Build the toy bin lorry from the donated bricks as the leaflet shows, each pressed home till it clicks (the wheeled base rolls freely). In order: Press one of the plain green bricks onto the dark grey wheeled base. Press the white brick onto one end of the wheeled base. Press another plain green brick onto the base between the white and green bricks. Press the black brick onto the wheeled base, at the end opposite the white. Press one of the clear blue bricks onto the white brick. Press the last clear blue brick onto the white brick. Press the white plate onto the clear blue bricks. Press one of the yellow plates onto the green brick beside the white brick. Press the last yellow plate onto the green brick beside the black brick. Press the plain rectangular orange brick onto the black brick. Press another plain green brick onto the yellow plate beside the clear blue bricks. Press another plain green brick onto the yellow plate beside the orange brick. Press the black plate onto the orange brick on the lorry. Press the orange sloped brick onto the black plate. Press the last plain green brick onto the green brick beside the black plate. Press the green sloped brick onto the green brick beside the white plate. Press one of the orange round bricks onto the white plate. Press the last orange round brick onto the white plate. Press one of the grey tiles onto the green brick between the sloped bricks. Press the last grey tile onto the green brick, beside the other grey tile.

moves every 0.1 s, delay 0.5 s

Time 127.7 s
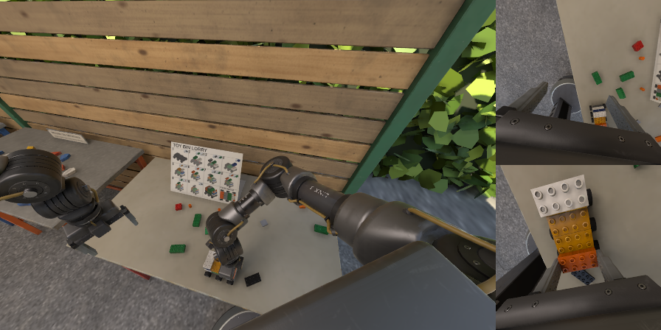C544 R483690296500600500527500596062e524595334 L393634304500600500563500578110e360532266

hold
hold
R502510499
hold
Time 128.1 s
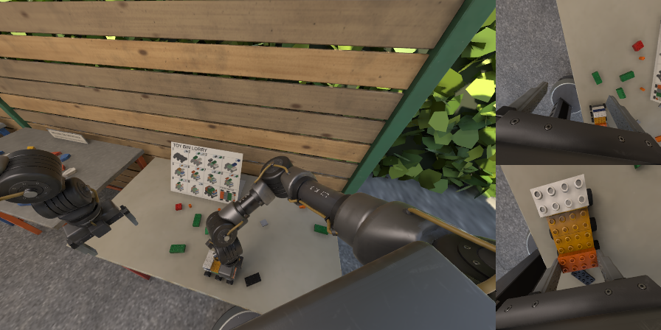C544 R483690296500600500527500596062e524595334 L393634304500600500563500578110e360532266

hold
hold
hold
hold
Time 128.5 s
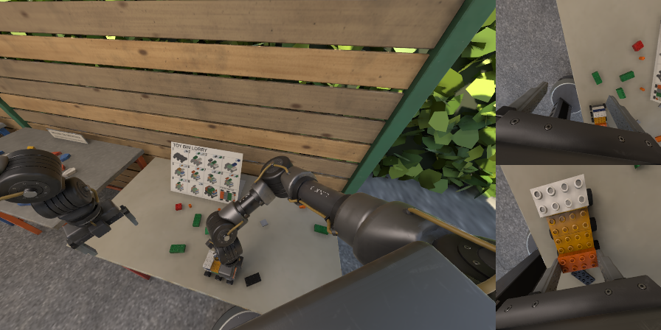C544 R483690296500600500527500596062e524595334 L393634304500600500563500578110e360532266

R502505499
R502501499500500500515
R501500500
hold
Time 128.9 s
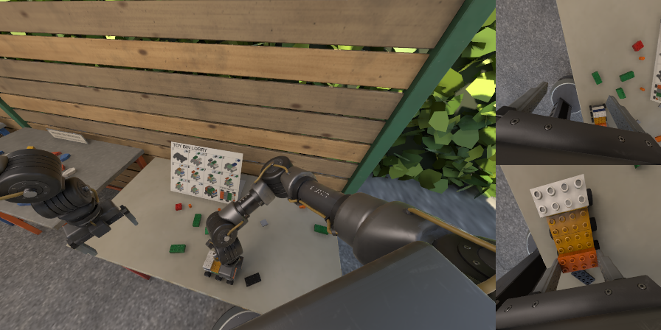C544 R483690296500600500527500596062e524595334 L393634304500600500563500578110e360532266

hold
hold
hold
hold
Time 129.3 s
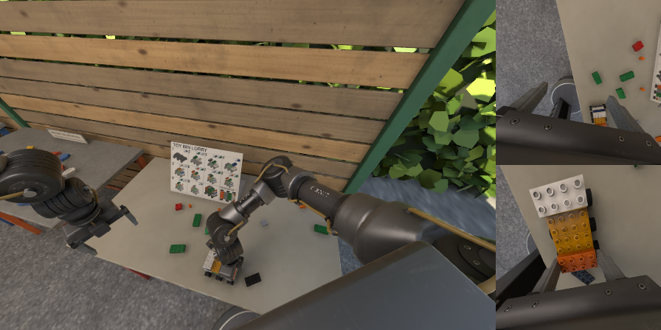C544 R484690296500600500527500596073e524594333 L393634304500600500563501578110e360532265

R500489500
R502477501500501500500
R513471505500506500500
R527475511500512500503e520478517
R540485517500517499500e533482519
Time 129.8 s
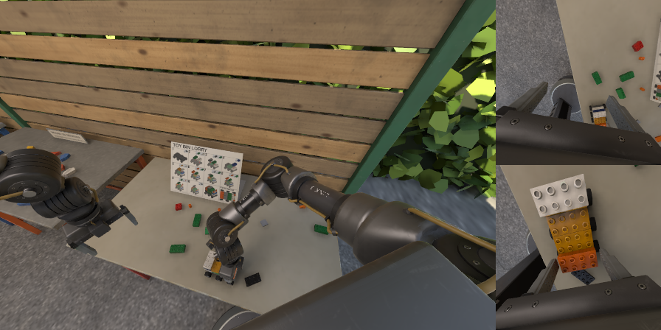C544 R484690296500600500527500596077e524595333 L393633304500600500563500578110e360532265

R546495520500519499500e545490518
R549501520499520500500e554497514
R549502520500520500500
R549503520500520500500
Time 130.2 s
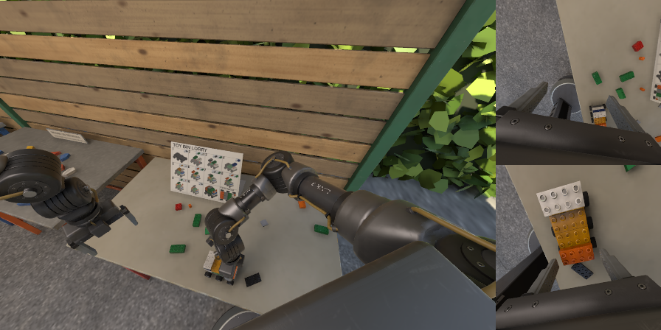C544 R487682297500600500532500595077e528588338 L394634304500600500563500578110e360532265

R548503520500520500500
R548503520500520500503
R548503520500520500500
R548503520500520500500
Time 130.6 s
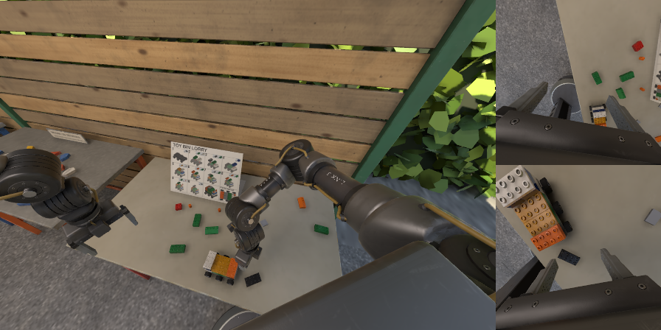C544 R502679303500600500552500585080e541585342 L393634304500600500563500578110e360532265

R548503520500520500500
R548503520500520500500e557489486
R548503520500520500500e554487484
R548503521500519500500
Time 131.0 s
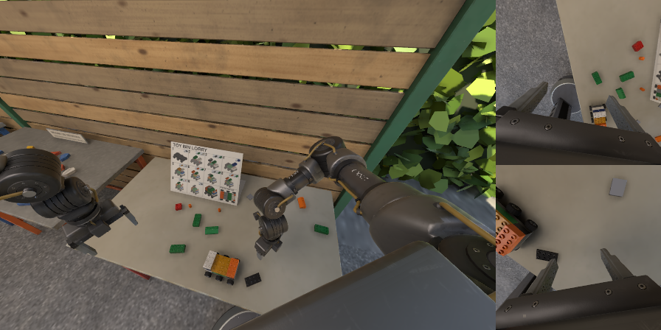C544 R521680311500600500573500568080e565584344 L394633304500600500563500578110e360532265

R548503520500519500503
R548503520500520500500
R548503520500520500500
R549503521500520500500
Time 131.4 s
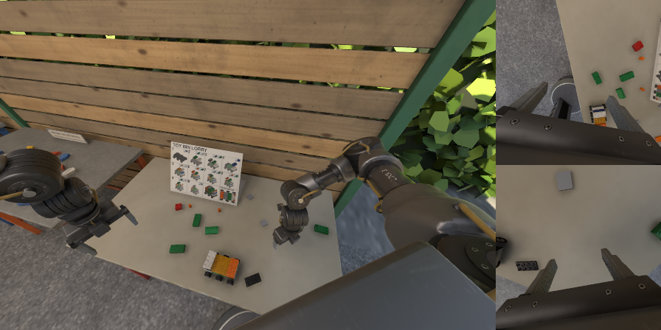C544 R539682319500600500589500546083e589581340 L393633304500600500563501578110e360532265

R548503520500520500500
R548505520500520500500e525489481
R546509519500520499500e518493485
R540517517501518499500
